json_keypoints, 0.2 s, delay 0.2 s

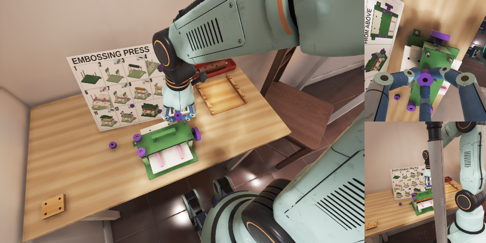R 313 87 178, 0 1 -100, -97 24 1, 21, tips 0 -17 146, 15 9 146, -17 10 146. Base. Head -22 60. Camera 39 185 642, 46 -19 -87, -37 -93 0
{"arm": {"points": [313.9, 86.1, 298.5, 333.3, 82.5, 178.3, 293.6, 92.4, 178.6], "thumb": [0.0, -17.4, 145.8], "index": [15.4, 9.4, 145.6], "middle": [-17.4, 9.7, 145.9]}, "base": [0.0, 0.0, 0.000], "head": [-0.383, 1.048]}

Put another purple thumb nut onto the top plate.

{"arm": {"points": [313.8, 66.7, 291.5, 327.0, 65.5, 171.5, 300.7, 67.8, 171.5], "thumb": [0.0, -5.8, 140.5], "index": [1.5, 2.1, 138.6], "middle": [-1.9, 0.9, 138.1]}, "base": [-0.1, 0.0, 0.000], "head": [-0.382, 1.046]}
